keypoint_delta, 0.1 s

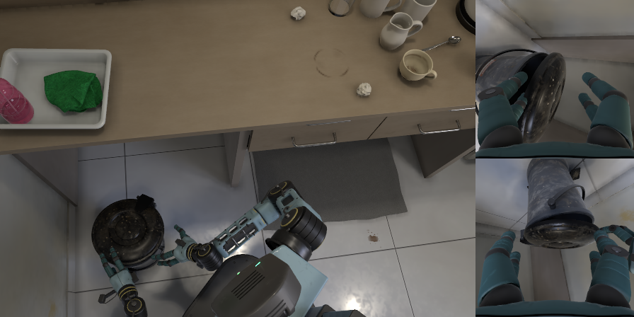R -149 1466 250, -66 70 28, -53 -17 -83, 112, tips 19 -66 131, 19 66 131, -19 66 131, -19 -66 131. L -339 1471 194, -50 44 75, -23 -90 37, 80, tips 19 48 131, 19 -48 131, -19 -48 131, -19 48 131. Camera 1847, 6 93 37, 100 -6 0

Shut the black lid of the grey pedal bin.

R500500500t500500500i500500500m500500500r500500500 L499522493499496501503504499t500500500i500500500m500501500r500500500
